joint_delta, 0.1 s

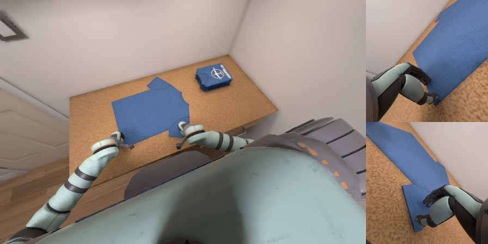R joints 1 31 -48 123 16 -90 82, 304 -127 826, 0 0 -100, 100 4 0, 31, tips 13 18 104, 17 61 105, 4 61 105. L joints 10 37 -44 115 25 -85 84, 374 180 825, 0 0 -100, -100 -4 0, 31, tips 12 -18 105, 17 -61 106, 4 -61 105. Torso joints 340. Base. Camera 71 -25 1450, 41 -19 -89, -38 -92 2

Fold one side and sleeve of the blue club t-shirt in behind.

R501500500499501501500501t500499500i500500500m500500500 L501499499498499500500501t500500500i500500500m500500500 B500500500
